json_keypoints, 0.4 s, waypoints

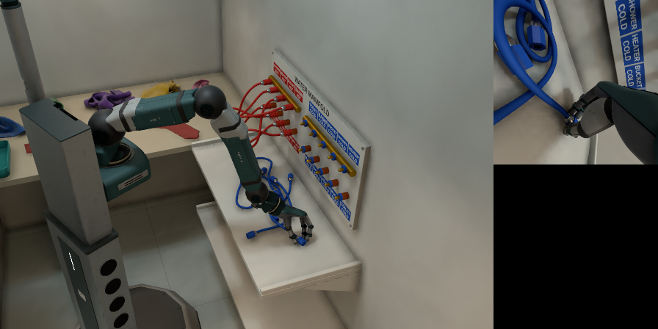R 436 -489 798, -12 -46 -88, 93 -36 6, 22, tips 12 27 126, 21 62 127, 3 66 128. Base. Camera -600 -1247 2046, 58 56 -59, 70 -72 0
{"arm": {"points": [449.9, -433.3, 903.2, 415.9, -481.4, 796.5, 455.2, -496.5, 799.2], "thumb": [12.1, 26.7, 126.4], "index": [20.8, 62.0, 127.3], "middle": [3.0, 65.7, 128.4]}, "base": [0.0, 0.0, 0.000]}

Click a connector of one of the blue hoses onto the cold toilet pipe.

{"arm": {"points": [450.0, -433.7, 902.3, 409.0, -479.0, 795.0, 462.6, -499.5, 798.6], "thumb": [14.6, 21.9, 124.6], "index": [20.9, 74.7, 124.1], "middle": [4.1, 72.3, 125.8]}}
